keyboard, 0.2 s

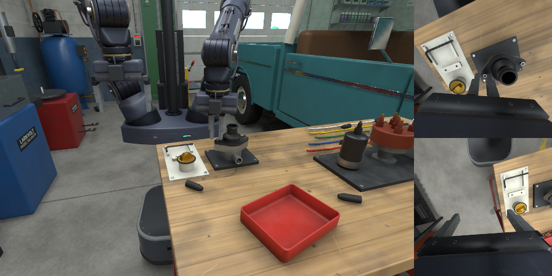R -219 170 576, 0 100 0, 99 0 11, 110. L 27 258 595, 0 100 0, 99 0 -17, 15. Base. Camera 1187, 0 41 91, 100 0 0

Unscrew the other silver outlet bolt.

L> d1 f1 w1 e26
